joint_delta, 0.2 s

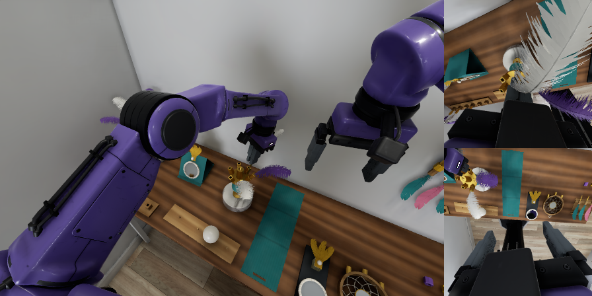R joints 150 39 60 110 100 108 -157, 401 -138 447, 0 0 -100, 0 -100 0, 94. L joints 119 -14 25 56 6 -87 14, 572 25 227, -11 11 -99, -70 -71 0, 5. Torso joints 824. Base. Camera 127 20 740, 66 17 -73, 24 -97 0

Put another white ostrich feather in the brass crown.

R500499500500500500501500 L500501499503498504498501 B500500500
